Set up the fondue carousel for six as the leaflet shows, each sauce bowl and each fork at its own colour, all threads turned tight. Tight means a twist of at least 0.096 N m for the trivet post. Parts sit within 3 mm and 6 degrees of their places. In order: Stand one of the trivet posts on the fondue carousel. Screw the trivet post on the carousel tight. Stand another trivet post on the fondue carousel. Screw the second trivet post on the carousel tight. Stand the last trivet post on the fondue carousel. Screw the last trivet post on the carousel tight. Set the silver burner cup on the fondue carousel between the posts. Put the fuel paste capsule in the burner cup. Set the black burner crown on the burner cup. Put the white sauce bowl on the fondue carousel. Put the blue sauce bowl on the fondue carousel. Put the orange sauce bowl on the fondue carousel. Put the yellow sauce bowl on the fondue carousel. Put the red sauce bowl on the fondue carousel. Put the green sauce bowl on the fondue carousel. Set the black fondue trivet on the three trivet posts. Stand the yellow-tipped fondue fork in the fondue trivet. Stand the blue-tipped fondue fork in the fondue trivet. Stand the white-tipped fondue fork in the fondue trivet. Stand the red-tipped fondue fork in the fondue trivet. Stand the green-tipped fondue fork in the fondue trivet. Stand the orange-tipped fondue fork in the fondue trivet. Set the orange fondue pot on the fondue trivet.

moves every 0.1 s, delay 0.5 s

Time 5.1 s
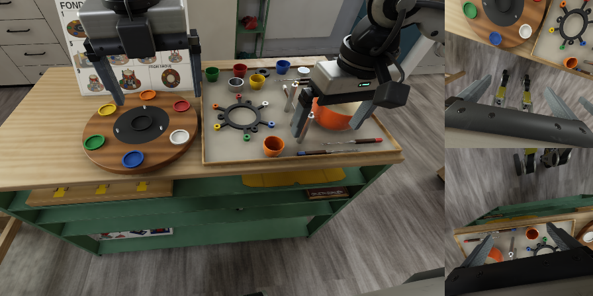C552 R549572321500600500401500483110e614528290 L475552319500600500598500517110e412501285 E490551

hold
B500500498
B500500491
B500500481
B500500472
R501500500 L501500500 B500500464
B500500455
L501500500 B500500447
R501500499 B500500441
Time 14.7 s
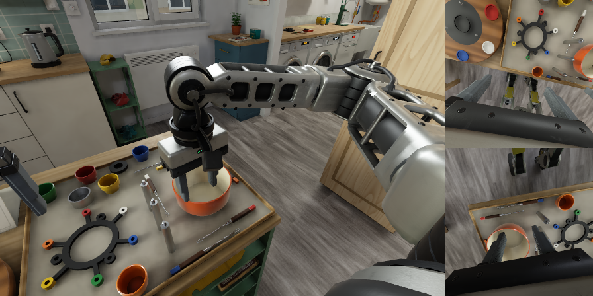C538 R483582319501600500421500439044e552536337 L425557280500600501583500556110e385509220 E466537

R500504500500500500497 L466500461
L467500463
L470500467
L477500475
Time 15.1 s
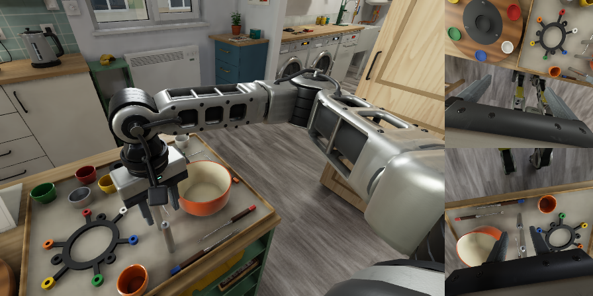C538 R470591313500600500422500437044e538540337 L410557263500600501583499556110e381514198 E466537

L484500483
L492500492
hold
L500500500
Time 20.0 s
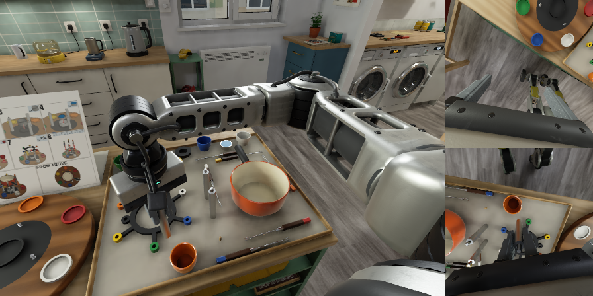C538 R470591313500600500422500437017e534539337 L391557242500600500582500557110e385524170 E466537

B500500579
B500500575
B500500571
R501500500 B500500566
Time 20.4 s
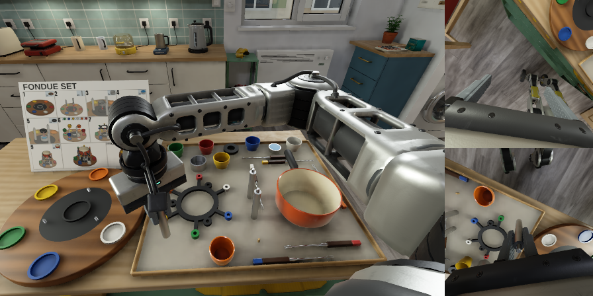C538 R470591313500600500423500436017e534539337 L391557242500600500582500557110e385524170 E466537

B500500560
B500500553
B500500546
L501500501 B500500538
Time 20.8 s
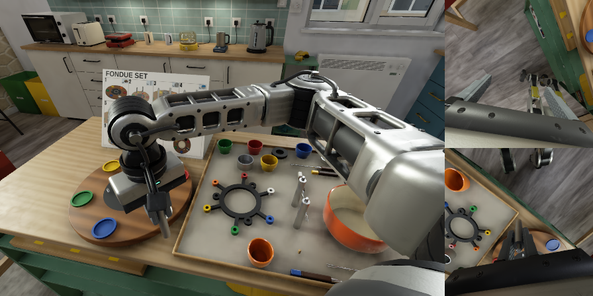C538 R470591313500600500423500437017e535539337 L391557242500600500583500557110e385524171 E466537

B500500529
B500500520
R501499501 B500500511
L500500501
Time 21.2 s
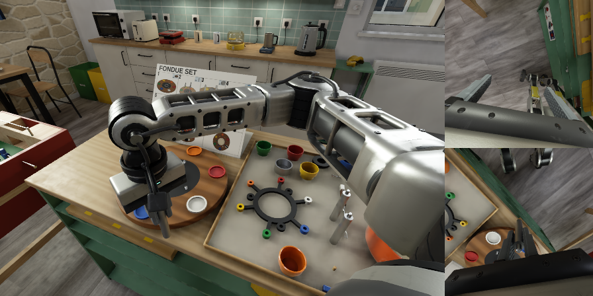C538 R470591313500600500423500437017e538539337 L391557242500600500583500557110e384524174 E466537

hold
hold
hold
R503499508
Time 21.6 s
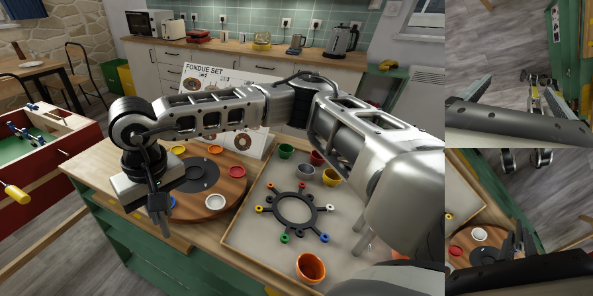C538 R470591313500600500423500437017e538539337 L391557242500600500583500556110e384524174 E466537

R508499519500499500500
R513498532500498500500
R517498541500497500500
R520497548500496500500
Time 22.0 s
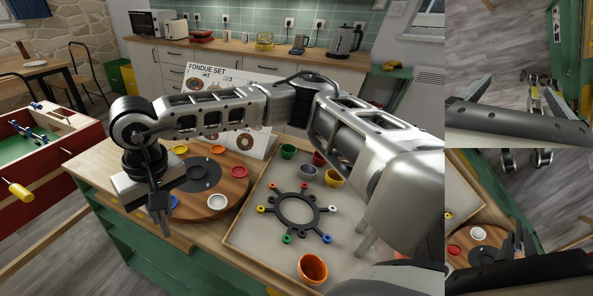C538 R470591313500600500423500437017e538539337 L391557243500600500582500557110e384524174 E466537

R522498553500496500500
R522500555501496500500
R521504554501496500500
R519509548500496500500
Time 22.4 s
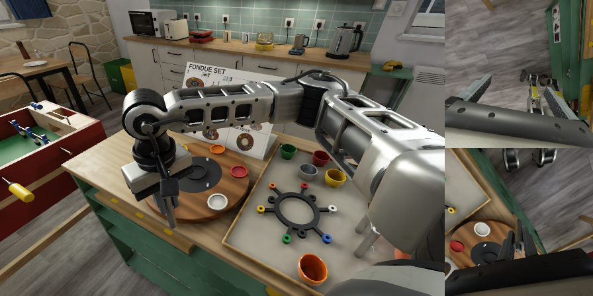C538 R475590326500600500425500434017e546539337 L391557243500600500583500557110e384524174 E466537

R517514539
R510517523501499500500
R503517509
R500511501
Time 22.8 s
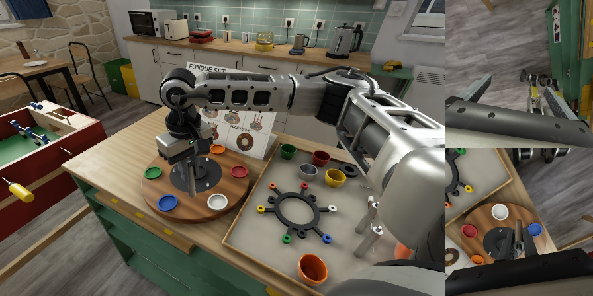C538 R483590346500600500428500430017e556538336 L391557243500600500583500557110e384524174 E466537

hold
hold
hold
R500500500
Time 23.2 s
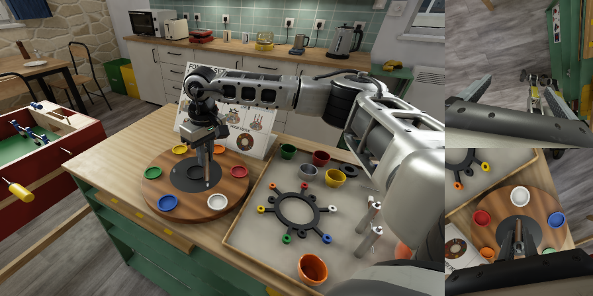C538 R489597360500600500430500428017e557540336 L391557243500600500582500557110e384524174 E466537

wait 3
R501501500
R501502500500500499500
R501504500
R500505500
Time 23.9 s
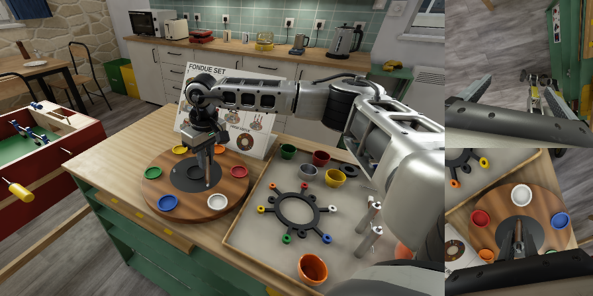C538 R489598360500600500430500428017e557541336 L391557243500600500582500557110e384524174 E466537

R500506500
R500505500
R500505500
R500504500
R500503500
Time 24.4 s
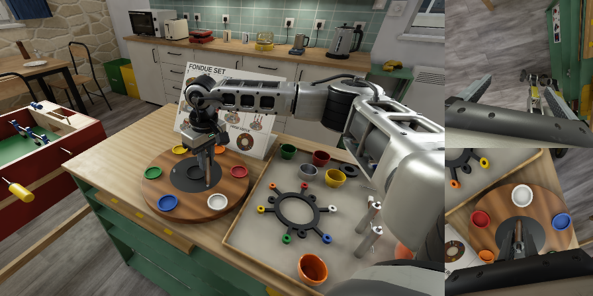C538 R490600360501600500430501428017e557541336 L391557243500600500583500557110e384524174 E466537

hold
hold
hold
hold
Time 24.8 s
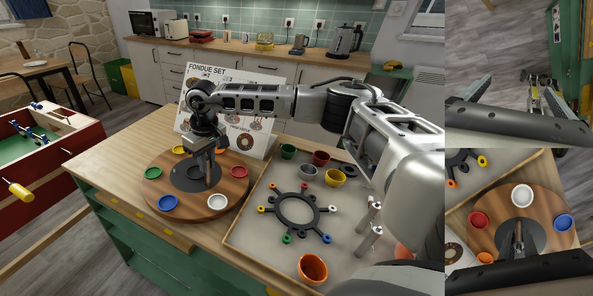C538 R490602360500600500430500428017e557542336 L391557243500600500583500557110e384524174 E466537

R500501500500522500500
R500501500500544500500
R500501500500552500500
R500501500500553500500
R501501500500554500500e501499500
R501501500501553500500
R501501501501553499500
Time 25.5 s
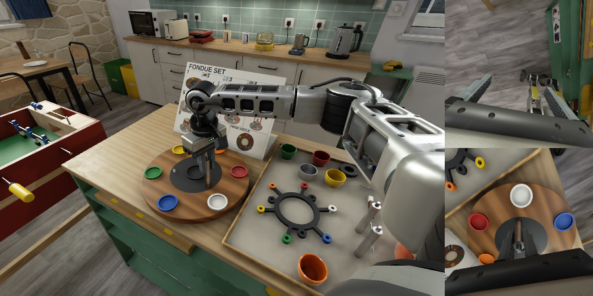C538 R489602360501600500416500445017e557543336 L391557243500600500583500557110e384524174 E466537

R501501501500554499500
R501501500501554500500
R501501500501553499500
R501501500500553499500
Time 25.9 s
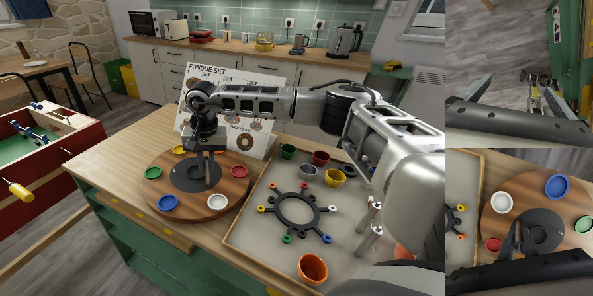C538 R489602360500600500402500521017e557543336 L391557243500600500582500557110e384524174 E466537

R501501500500553499500
R501501500500553499500
R501501500500554499500
R501501500500554499500e500499500
